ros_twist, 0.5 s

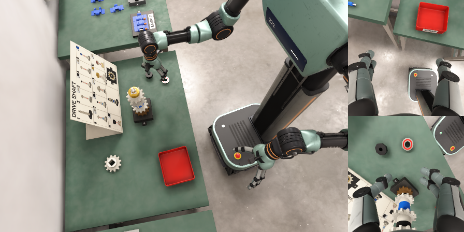R 515 -291 149, 1 0 -100, -68 73 -1, 59, tips 0 -39 145, 12 38 147, -12 37 147. L 331 280 203, 50 0 -87, 0 -100 0, 126, tips 0 75 145, 12 -74 147, -12 -74 147. Base. Camera 584 381 1155, -7 -39 -92, -94 34 -7

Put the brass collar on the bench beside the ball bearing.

right_twist: {linear: {x: 0.119, y: 0.090, z: 0.189}, angular: {x: 0.01, y: 0.01, z: -0.03}}
right_gripper: {position: 0.060}
right_thumb: {thumb_x: 0.000, thumb_y: 0.000, thumb_z: 0.000}
right_index: {index_x: 0.000, index_y: 0.000, index_z: 0.000}
right_middle: {middle_x: 0.000, middle_y: 0.000, middle_z: 0.000}
left_twist: {linear: {x: -0.001, y: 0.000, z: 0.000}, angular: {x: 0.00, y: 0.00, z: 0.00}}
left_gripper: {position: 0.126}
left_thumb: {thumb_x: 0.000, thumb_y: 0.000, thumb_z: 0.000}
left_index: {index_x: 0.000, index_y: 0.000, index_z: 0.000}
left_middle: {middle_x: 0.000, middle_y: 0.000, middle_z: 0.000}
cmd_vel: {linear: {x: 0.000, y: 0.000}, angular: {z: 0.000}}
